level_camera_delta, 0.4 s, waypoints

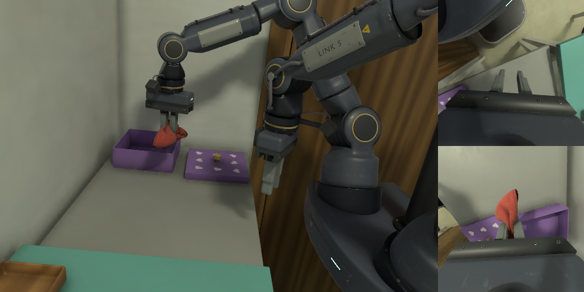R -101 316 832, 0 100 0, -97 1 25, 10. L 137 322 620, 0 100 0, -49 0 -87, 26. Base. Camera 445, 4 37 93, 100 -10 0

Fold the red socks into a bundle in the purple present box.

R451500588500482501495 L500500500 B500500500
